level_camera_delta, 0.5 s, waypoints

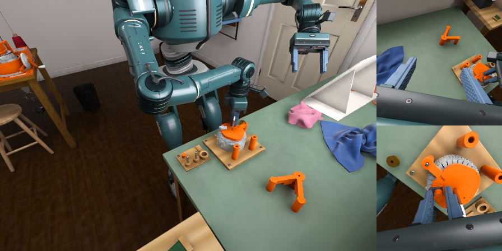R 161 466 564, 0 100 0, -4 0 -100, 21. L 400 284 607, -12 64 -76, -99 -1 15, 79. Base. Camera 570, -2 65 76, 100 3 0

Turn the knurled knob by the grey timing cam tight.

R499500501500370500500 L500500500500501499500 B500500500
